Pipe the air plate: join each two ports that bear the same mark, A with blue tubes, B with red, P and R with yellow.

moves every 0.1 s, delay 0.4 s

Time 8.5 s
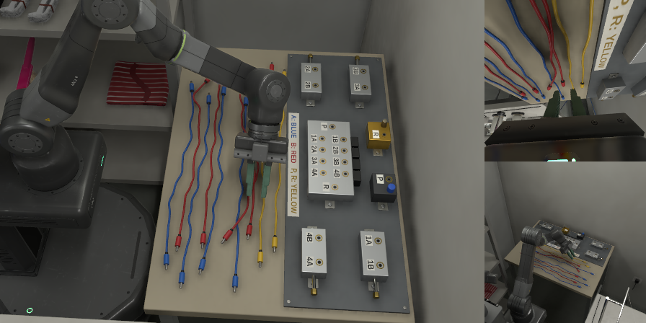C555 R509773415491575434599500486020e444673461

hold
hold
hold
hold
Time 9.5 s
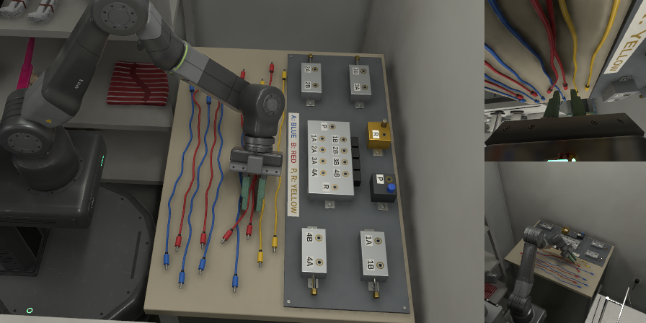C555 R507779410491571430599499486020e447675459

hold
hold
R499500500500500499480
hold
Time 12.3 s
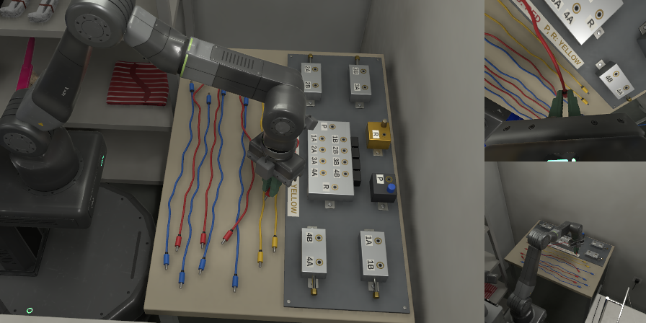C555 R517764415494600494573500431009e440671447

R514496512508512487500
R515496512507512487500
R517498512506512487500
R519498512506511487500
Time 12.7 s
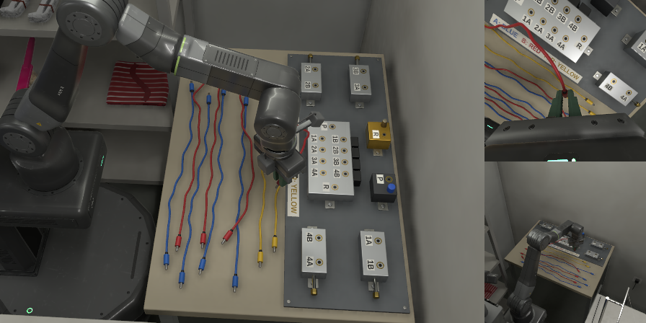C555 R523762421511599508559500419010e437669447

R523498512506511486500
R527498512505511485500
R535500512505509484500
R542503511504507484500
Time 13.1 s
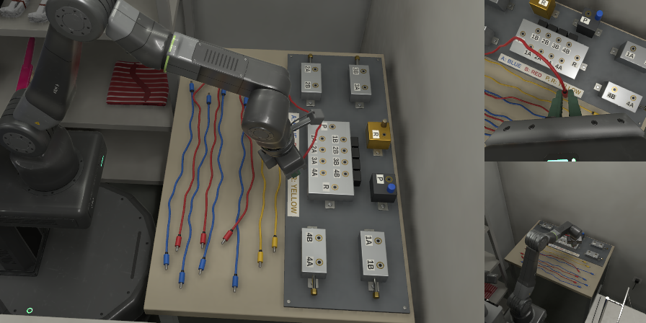C555 R531761426532594515542500409010e433667447

R542512509503506486500
R536519508503504488500
R524520505502502492500
R512516503
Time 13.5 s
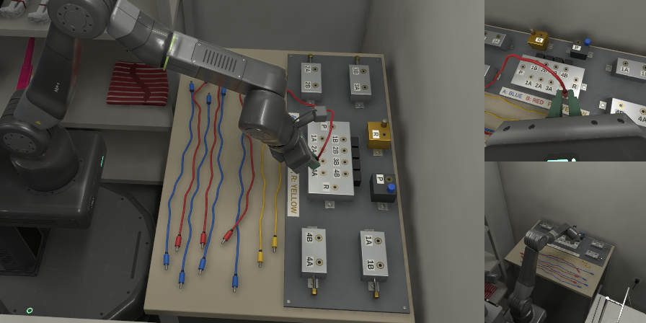C555 R543761431554583516527500404010e435667449

R503508502500500499500
hold
R499499500
hold
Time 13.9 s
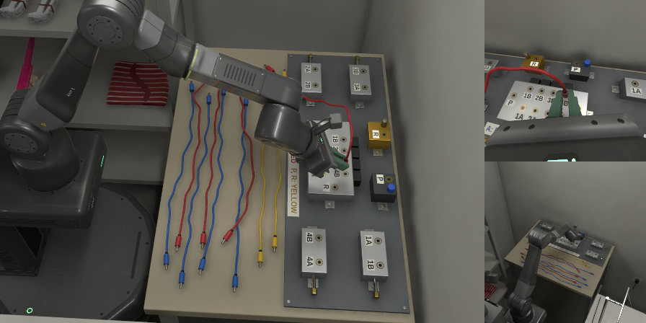C555 R559768435568572515521500402010e445674449

hold
hold
hold
R499503500499500499500
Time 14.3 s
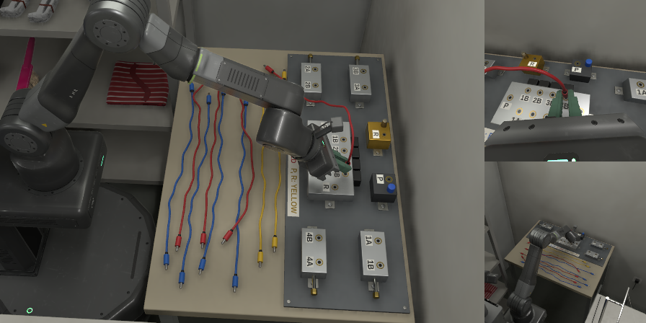C555 R560771435569571515521500402010e447675449

R500506501
R500507501
R499505500
R499505500
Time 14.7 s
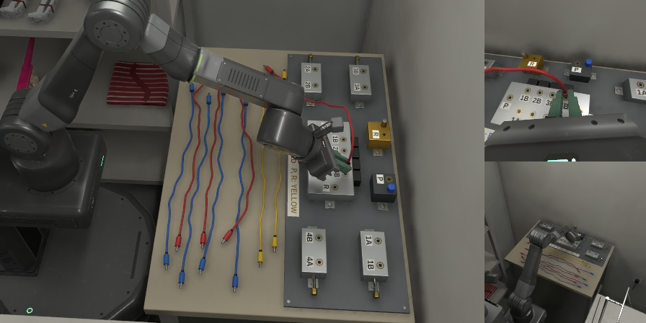C555 R560771435569571515521500402010e447675449

R499506500
R499506500
hold
hold
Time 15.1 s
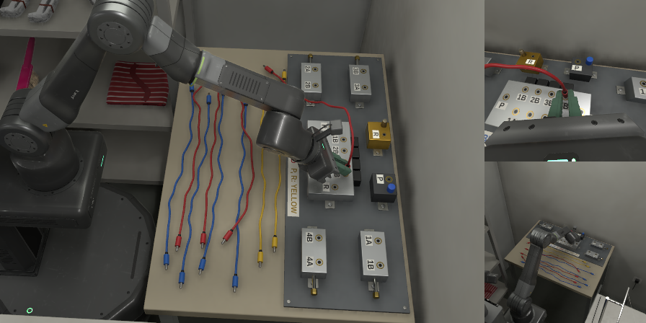C555 R561773435569571514521499402010e448676449

hold
R499509500499500502500
R498515500499500503500
R498518500
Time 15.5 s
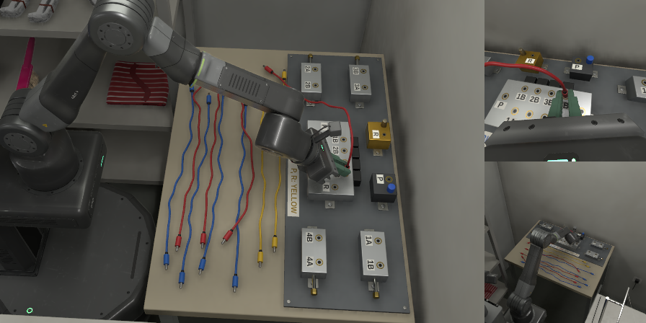C555 R561774435570570514521499402010e448677449

R498520500499500504500
R498519500499500505500
R498521500499500506500
R498522500
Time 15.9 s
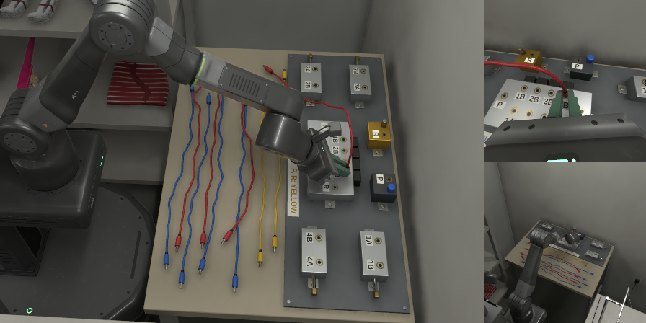C555 R561775435570570514521499402010e449677449

hold
hold
R498510500500500503500
R499501500500500501500
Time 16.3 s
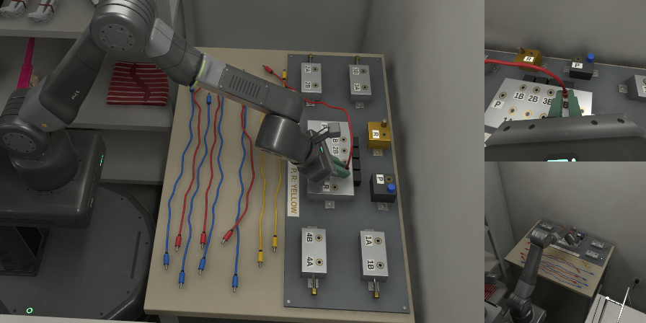C555 R561776435570570514521498402010e450678449

R499498500
hold
R499498500500500500500
hold
hold
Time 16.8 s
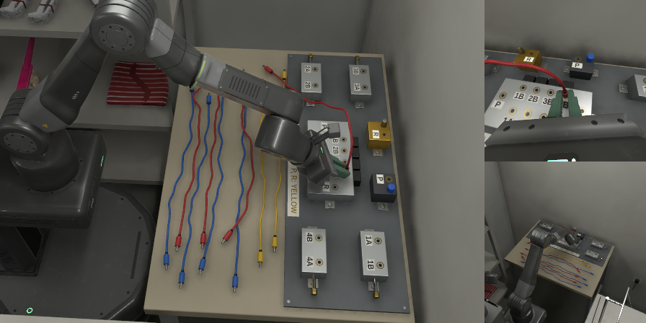C555 R561776435570570514521499402010e449677449

R499500500
R499501500500500500510
hold
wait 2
R498499500
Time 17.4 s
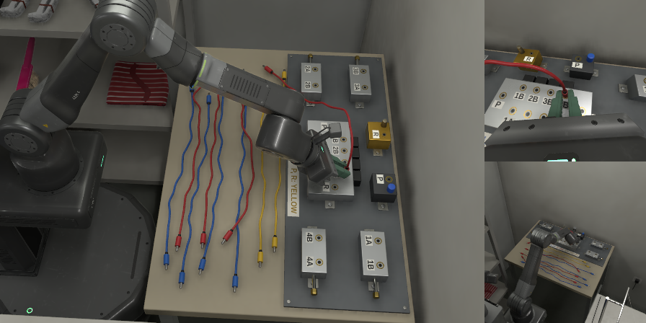C555 R561776435569571514521499402010e449677449

R495493500
R490485498500500501500
R479476496499501503500
R469471494499502506500
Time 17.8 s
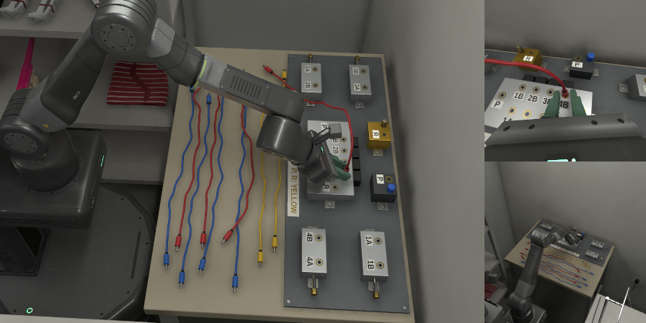C555 R560777435569571514521499402020e449677449

R459475493499503509500
R452484493498505511500
R454491504498507513500
R462495517498509514500
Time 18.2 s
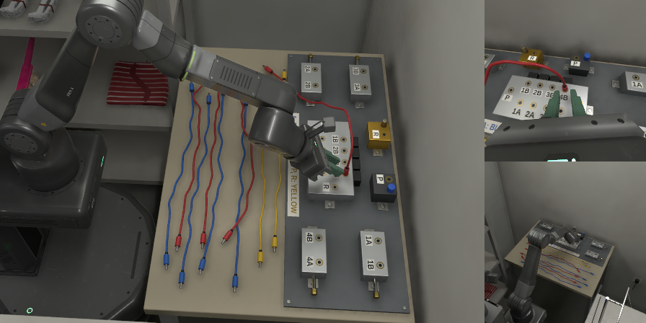C555 R554769434567573513520499402020e444673449

R475499528499510515500
R485502534499511515500
R493504535500511515500
R496504534501511515500
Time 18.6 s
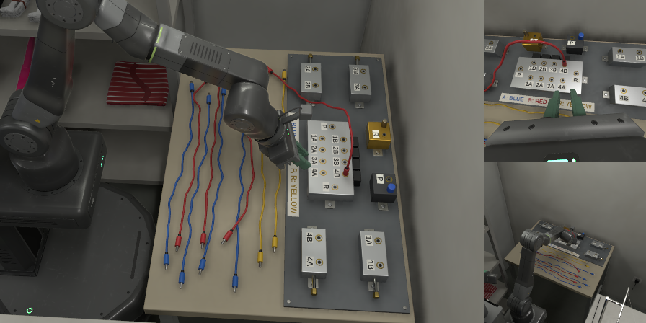C555 R535762434554584506512499401020e429664452

R497503534501511514500
R496503534502511514500
R496503533503511514500
R497504532504511514500
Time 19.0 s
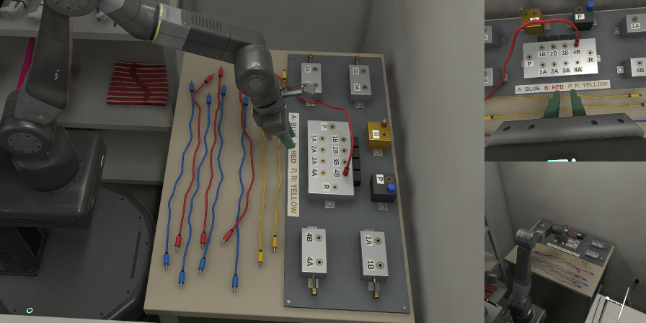C555 R529763448534594498495499400020e428663459

R497504532504511514500
R497503533505511514500
R497503533506511514500
R497503532506511513500
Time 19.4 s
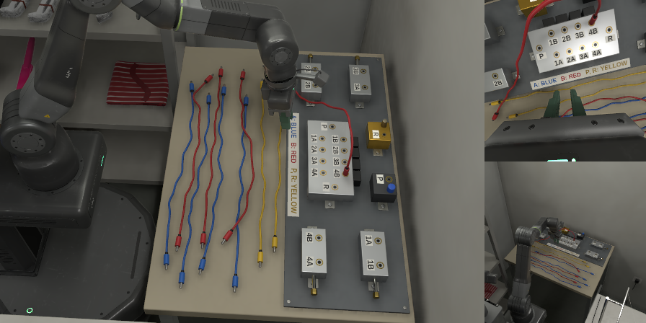C555 R528765463512599496478499402020e435668466

R497504532506511513500
R496503532507511513500
R496503532508511512500
R497503532508511512500
